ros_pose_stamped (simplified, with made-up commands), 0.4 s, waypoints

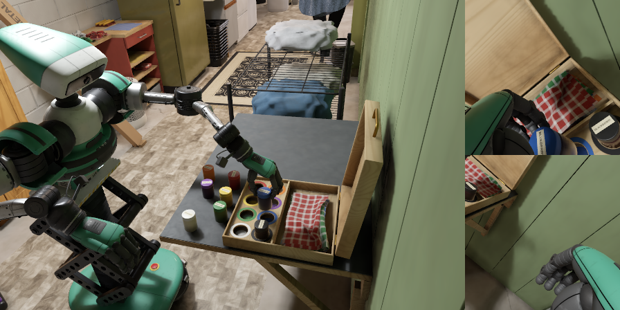R 426 -374 200, 14 2 -99, 99 9 14, 35, tips 15 22 124, 21 71 125, 4 72 125, -13 72 122, -27 73 109. L 682 3 131, 6 1 -100, -100 5 -6, 37, tips 15 -16 124, 21 -68 125, 4 -67 125, -12 -63 121, -28 -65 109. Base. Camera 881 -825 837, -28 79 -55, 96 28 -8
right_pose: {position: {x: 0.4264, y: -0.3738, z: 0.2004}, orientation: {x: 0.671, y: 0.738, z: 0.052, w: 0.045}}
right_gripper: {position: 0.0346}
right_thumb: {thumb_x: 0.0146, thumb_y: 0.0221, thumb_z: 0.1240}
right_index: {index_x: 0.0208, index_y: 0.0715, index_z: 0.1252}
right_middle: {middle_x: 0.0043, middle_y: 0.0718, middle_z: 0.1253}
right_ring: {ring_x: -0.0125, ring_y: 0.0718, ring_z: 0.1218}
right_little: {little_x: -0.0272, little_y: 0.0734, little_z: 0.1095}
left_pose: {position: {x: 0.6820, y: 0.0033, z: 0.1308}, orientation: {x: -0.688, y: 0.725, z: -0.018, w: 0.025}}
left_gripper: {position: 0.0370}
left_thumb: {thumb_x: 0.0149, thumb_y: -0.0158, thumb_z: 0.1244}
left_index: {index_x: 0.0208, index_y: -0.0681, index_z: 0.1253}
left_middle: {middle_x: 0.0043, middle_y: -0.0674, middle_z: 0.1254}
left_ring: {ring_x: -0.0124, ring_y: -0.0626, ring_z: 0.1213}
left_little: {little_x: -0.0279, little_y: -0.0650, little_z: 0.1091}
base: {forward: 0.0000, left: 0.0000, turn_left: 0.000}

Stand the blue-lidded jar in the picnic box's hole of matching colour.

right_pose: {position: {x: 0.4261, y: -0.3735, z: 0.2003}, orientation: {x: 0.671, y: 0.739, z: 0.053, w: 0.045}}
right_thumb: {thumb_x: 0.0148, thumb_y: 0.0219, thumb_z: 0.1240}
right_index: {index_x: 0.0208, index_y: 0.0716, index_z: 0.1252}
right_ring: {ring_x: -0.0125, ring_y: 0.0712, ring_z: 0.1218}
right_little: {little_x: -0.0272, little_y: 0.0730, little_z: 0.1094}
left_pose: {position: {x: 0.6876, y: 0.0038, z: 0.0972}, orientation: {x: -0.688, y: 0.725, z: -0.022, w: 0.028}}
left_gripper: {position: 0.0220}
left_thumb: {thumb_x: 0.0149, thumb_y: -0.0304, thumb_z: 0.1224}
left_index: {index_x: 0.0203, index_y: -0.0601, index_z: 0.1235}
left_middle: {middle_x: 0.0039, middle_y: -0.0633, middle_z: 0.1243}
left_little: {little_x: -0.0279, little_y: -0.0653, little_z: 0.1091}
base: {forward: -0.0001, left: -0.0001, turn_left: 0.000}
